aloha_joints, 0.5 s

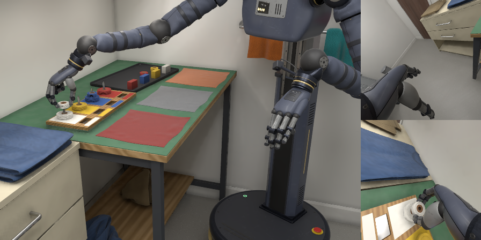R joints 46 31 -23 48 25 -55 22, 698 -459 80, 0 0 -100, 92 -40 0, 32, tips 16 22 124, 24 68 126, 6 69 125, -10 43 56, -22 42 51. L joints -3 29 -2 124 21 -81 17, 454 287 113, 0 0 -100, -100 0 0, 96, tips 15 12 123, 21 -106 124, 4 -106 125, -13 -107 122, -28 -104 102. Torso joints 776. Base. Camera 1400 845 596, -65 -66 -38, -71 70 0
[-0.049, 0.510, -0.027, 2.169, 0.371, -1.411, 0.303, 1.00, 0.015, 0.012, 0.123, 0.021, -0.106, 0.124, 0.004, -0.106, 0.125, -0.013, -0.107, 0.122, -0.028, -0.104, 0.102, 0.804, 0.545, -0.399, 0.846, 0.429, -0.960, 0.392, 0.33, 0.016, 0.022, 0.124, 0.024, 0.068, 0.126, 0.006, 0.069, 0.125, -0.010, 0.043, 0.056, -0.022, 0.042, 0.051, 0.776, 0.000, 0.000, 0.000]

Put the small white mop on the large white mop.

[-0.050, 0.510, -0.026, 2.170, 0.371, -1.411, 0.303, 1.00, 0.015, 0.012, 0.123, 0.021, -0.106, 0.124, 0.004, -0.106, 0.125, -0.013, -0.107, 0.122, -0.028, -0.104, 0.102, 0.802, 0.521, -0.402, 0.773, 0.422, -0.893, 0.380, 0.18, 0.018, 0.044, 0.118, 0.022, 0.055, 0.123, 0.006, 0.059, 0.122, -0.010, 0.043, 0.056, -0.022, 0.042, 0.051, 0.776, 0.000, 0.000, 0.000]
